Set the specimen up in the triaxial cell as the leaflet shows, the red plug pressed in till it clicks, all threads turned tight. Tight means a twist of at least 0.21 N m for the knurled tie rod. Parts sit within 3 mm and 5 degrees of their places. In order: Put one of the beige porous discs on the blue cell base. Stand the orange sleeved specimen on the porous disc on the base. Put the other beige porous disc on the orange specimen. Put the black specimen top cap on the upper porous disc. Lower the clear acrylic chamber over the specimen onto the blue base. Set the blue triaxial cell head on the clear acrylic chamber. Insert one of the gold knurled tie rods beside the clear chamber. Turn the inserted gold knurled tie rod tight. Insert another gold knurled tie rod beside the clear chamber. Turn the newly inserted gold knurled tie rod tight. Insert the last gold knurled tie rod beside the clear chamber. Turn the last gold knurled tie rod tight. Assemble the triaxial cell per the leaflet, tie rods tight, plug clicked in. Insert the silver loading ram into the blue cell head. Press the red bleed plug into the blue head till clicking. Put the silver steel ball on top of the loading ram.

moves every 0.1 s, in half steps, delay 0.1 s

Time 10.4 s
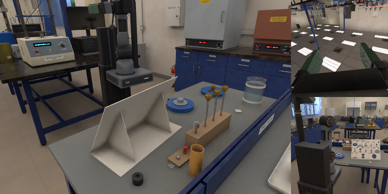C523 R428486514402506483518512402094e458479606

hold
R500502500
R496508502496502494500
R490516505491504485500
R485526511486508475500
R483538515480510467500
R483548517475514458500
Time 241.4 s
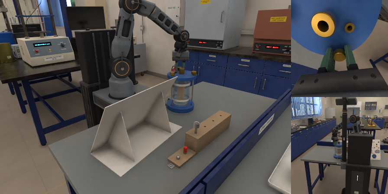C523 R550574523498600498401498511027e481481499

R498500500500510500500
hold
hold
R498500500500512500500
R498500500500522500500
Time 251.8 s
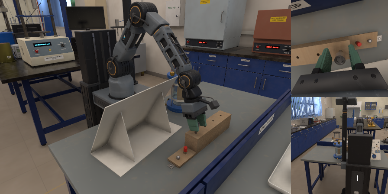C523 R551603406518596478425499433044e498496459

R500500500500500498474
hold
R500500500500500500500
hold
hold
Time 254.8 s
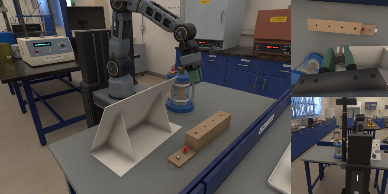C523 R552562430524596484445500417024e474480485

R505464605502470500500
R503464604502472500500
R503464604502472500500
R505464605502472500500
R505464605500472500500
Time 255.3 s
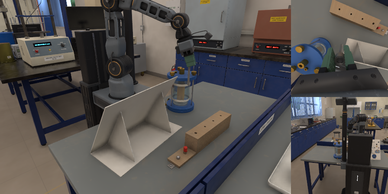C523 R552551458528596491469500405024e462479494

R505464605500472500500
R505464607502470500500
R505464607502470500500
R505464605500472500500
R503472596500474500500
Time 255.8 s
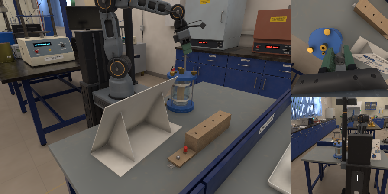C523 R553541488529596499497499400024e454480494

R504484586502474500500
R504508556502484500500
R502524526
R502522506
hold
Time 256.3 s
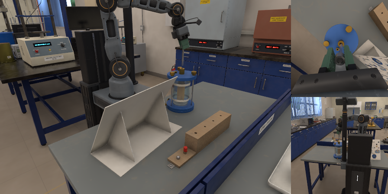C523 R553540506529596503514499401024e455480492

hold
R500500500
hold
R498504502
R496508502
R496510500
R498510500
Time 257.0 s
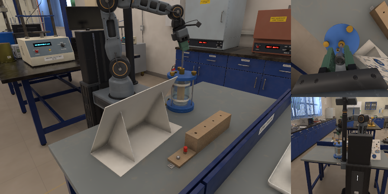C523 R553542506529596504514500401024e456480492

R500510500
R500510500
hold
hold
hold
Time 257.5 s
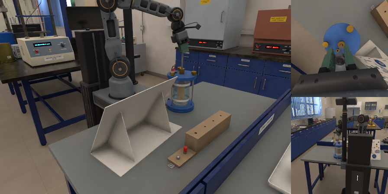C523 R553544506529596504514500401024e456480492

R502506498502500502500
R502518498
R502532498
R500540500
R500546500
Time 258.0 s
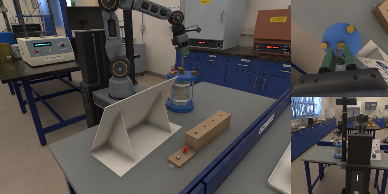C523 R553549506528596505514501401024e457479492

R500546500
R500540500
R498532500
R498528500
R498524500
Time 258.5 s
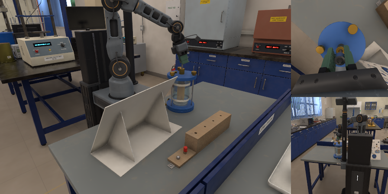C523 R553560506528596505514501401024e461479493

R500514500
hold
hold
R500500500500498500512
hold
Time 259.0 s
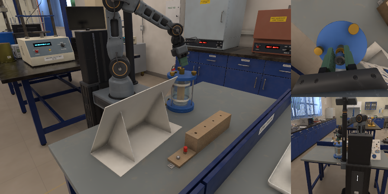C523 R553562506528596505514501401024e462479493

hold
hold
hold
hold
R494480498
R489458491500502500500
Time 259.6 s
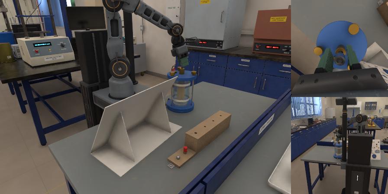C523 R553562506528596505515501401036e462479493

R493448461500506500500
R505452430500510502500
R516466409500514502500
R523480399500516502500
R523486393500518502500
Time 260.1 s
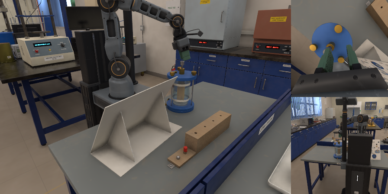C523 R553552496528596504510501400036e458479493

R523488391500518502497
R519488391500518500500
R515490391500518500500
R507492390498518502500
R504494386498518502500
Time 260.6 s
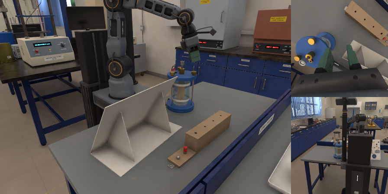C523 R559548465527596500492503400036e467479492

R498498386500518502500
R492500387500518502500
R488500389498518502500
R484502389498518502500
R482508388500518502500
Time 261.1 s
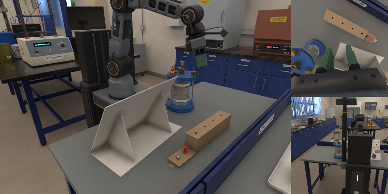C523 R558547439525597497478502402033e476481484

R479520390500520502497
R474538404500522500500
R470558418498522500500
R466578436498522502500
R467592454500520502500
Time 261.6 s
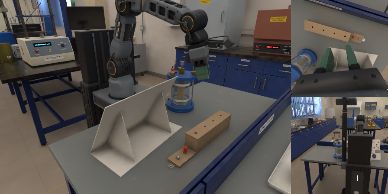C523 R553552411523597493461502408032e483484472

R468600474500518502500
R465606484500518502500
R467606490500518502500
R467604490500518502497
R467602490500518502500
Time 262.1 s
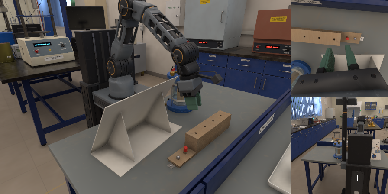C523 R543581402519597489444501417030e487489464

R469600490500516502500
R475598490500514500500
R483590491500510500500
R490570493
R498546496
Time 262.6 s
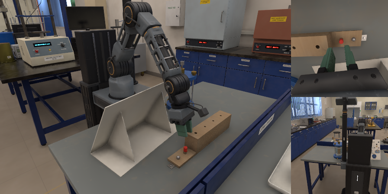C523 R536607399517598487433501426027e492497453

R500522498
hold
R500498498498502500500
hold
R502500500500500500500
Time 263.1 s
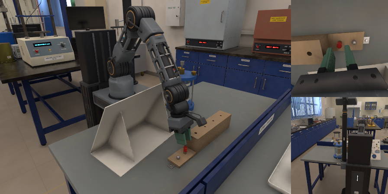C523 R536613398516598486432501426027e494500450

hold
hold
R502510500
R504522498
R506530496
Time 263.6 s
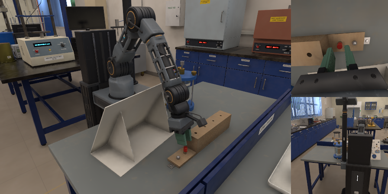C523 R536615398516598486432501426027e495500449

R504530494
R504526496
R502522496
R502514498
hold
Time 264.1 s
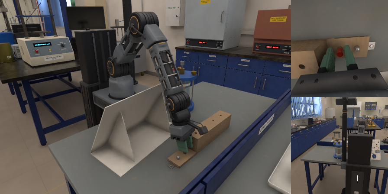C523 R537622397516598486433501426027e498505446

hold
R500498500500500502473
hold
R500500500500500500500
hold
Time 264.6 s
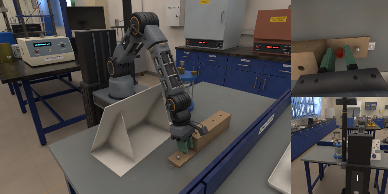C523 R538622397516598486433500426027e498505445

hold
hold
hold
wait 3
R500478500
R500456500
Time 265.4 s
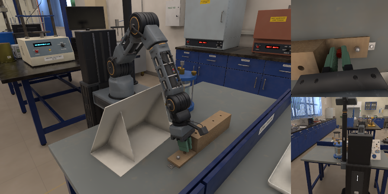C523 R537622397516598486432500426013e498505445

R500436500
R500424500
R502410498
R500398500
R500394500
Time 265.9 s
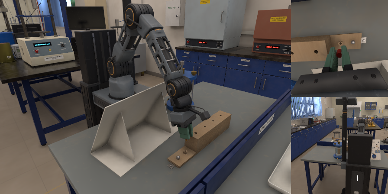C523 R538604397516598486432500426013e493496453

R500394500
R500394498
R500394500
R500392500
R502392502
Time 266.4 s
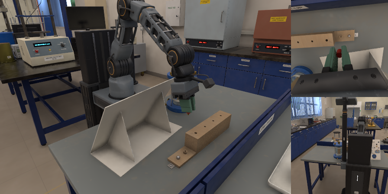C523 R538579397516598485432500426013e484487464

R501396508
R501404520
R503430550500496500500
R506460583500494500500
R507484603500492500500
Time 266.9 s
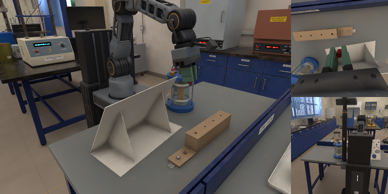C523 R538550402516598485433500426013e478483475

R507496607502492500500
R507500607502492500500
R507502607502494500500
R505502609502494500500
R505502609502492500500
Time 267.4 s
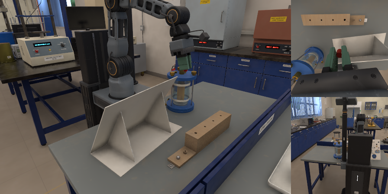C523 R539548430516598486438499422013e467479490

R507502609500492500500
R507500609500492500500
R507500609502492500500
R507502609502492500500
R507502609502492500500
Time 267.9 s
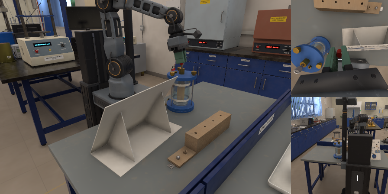C523 R540548459517598486443498418013e455480497

R507502609502492500500
R507502609502494500500
R509500609502494500500
R509500609502492500500
R509504607502492500500
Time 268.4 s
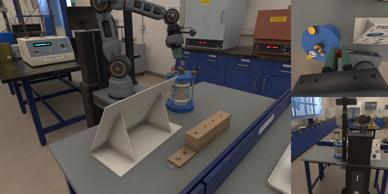C523 R541548487518597487448498414013e449481493

R507522599502492500500
R506544587502494500500
R502566552
R503576518
R500566502
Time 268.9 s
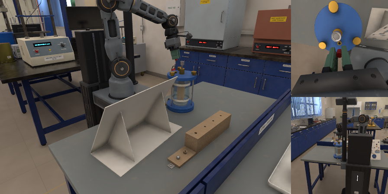C523 R542556510519597487453498412013e456480491

R500548500
R500524500
hold
R500500500
hold
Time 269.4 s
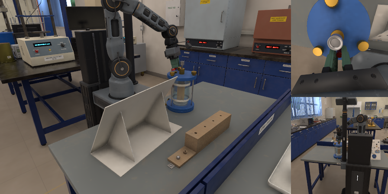C523 R542566510519597488453498412013e461479492

hold
R500504500
R500510500
R500512500
R500510500
R500510500
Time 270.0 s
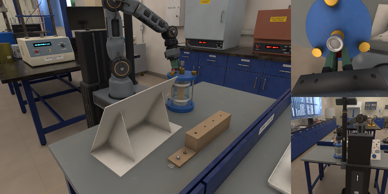C523 R542568510519598488453498412013e462479492

R500510500
R500510500
R500510500
R500510500
R500514500
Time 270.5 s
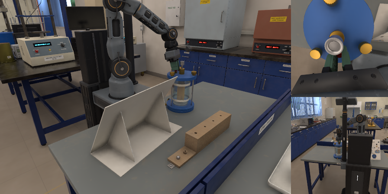C523 R542570510519597488453498412013e463479493

R500518500
R500522500
hold
hold
R500510500
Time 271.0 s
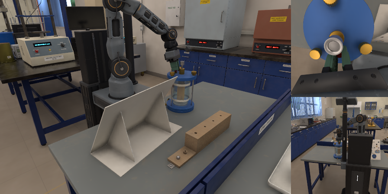C523 R542570510520597488453498412013e463479493

R500502500
R500500502
hold
hold
R500498502
hold
hold
R500498502500500500510
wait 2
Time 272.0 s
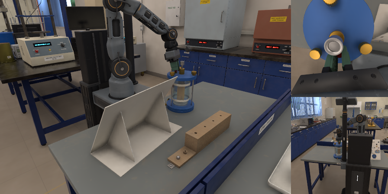C523 R542570510519597488453498412013e463479493

hold
hold
hold
hold
hold
R496478502
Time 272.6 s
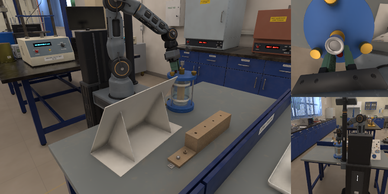C523 R542570510519597488453498412023e463479493

R490454501
R487432491
R488426473500502502500
R494446439500506502500
R502472408500508500500
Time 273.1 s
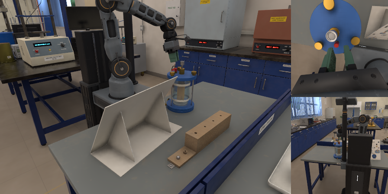C523 R540556506518598488452498412023e454480490

R507486392500510500500
R510488388498510500500
R507488390498510500500
R507488390498510500500
R509490390498510500500
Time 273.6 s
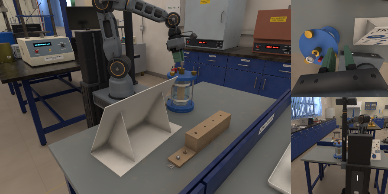C523 R542552482517598487446499416023e451480494

R509490390498510500500
R508490388498510500500
R507490390498508500503
R508490388498508500500
R509490390500510500500
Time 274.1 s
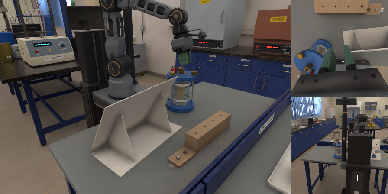C523 R544548453517598486439499421023e461479494

R507488390500510500500
R508490388498510500500
R508498388498510500500
R503508390498510500500
R497528396498512500500
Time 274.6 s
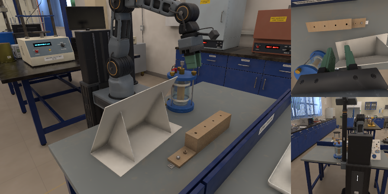C523 R547546422515598486432500427026e474480484

R490548405498512500500
R483570423498512500500
R478588440498512500503
R475600456498510500500
R472606468500510500500
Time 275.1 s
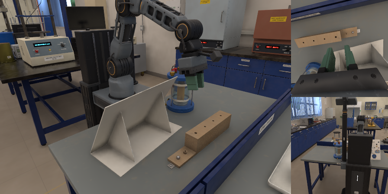C523 R543562401514598483425500434026e483485471

R472604474500510500500
R470604474500510500500
R472602474498510500500
R472602476498510500500
R470602476500508500500
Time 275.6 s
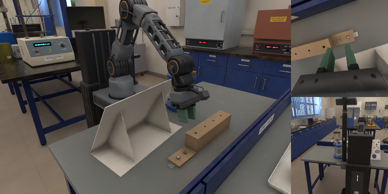C523 R536590394513598482419499441029e488491460

R472600476500508500500
R478594476500508500500
R485586481500506500500
R495566488
R499548492
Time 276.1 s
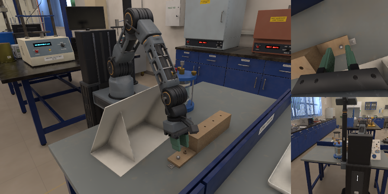C523 R530613388511598482416500446029e493502446

R500522496
hold
hold
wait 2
R504514500
R506528498498500498500
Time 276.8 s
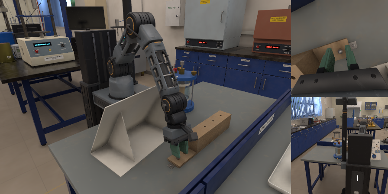C523 R530619387511598482416500446029e494505443

R506532496
R502524494
R500514496
hold
hold
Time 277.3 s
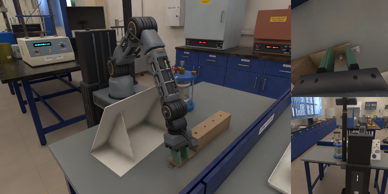C523 R531625387512597481416500446029e496510440

R500500502500500500483
hold
hold
hold
hold
hold
